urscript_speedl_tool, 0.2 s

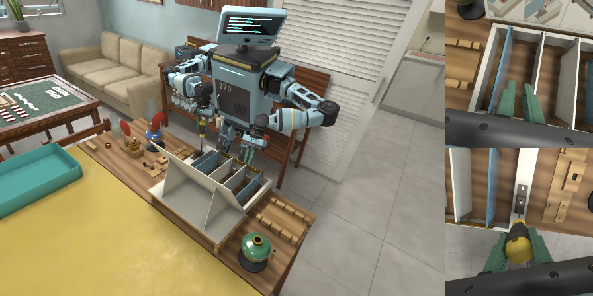R -58 687 1112, -1 100 0, -96 -1 28, 32. L 178 753 925, -25 84 -48, -78 13 62, 13. Base. Camera 942, 4 59 80, 100 -7 0

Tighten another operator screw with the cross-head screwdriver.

speedl(in_tool([0.003, 0.004, 0.000, -0.02, 0.00, 2.04]), a=5) # right
rq_move(255) # right
speedl(in_tool([0.000, 0.000, 0.000, 0.00, 0.00, 0.00]), a=5) # left
rq_move(224) # left
set_base([0.000, 0.000, 0.00])
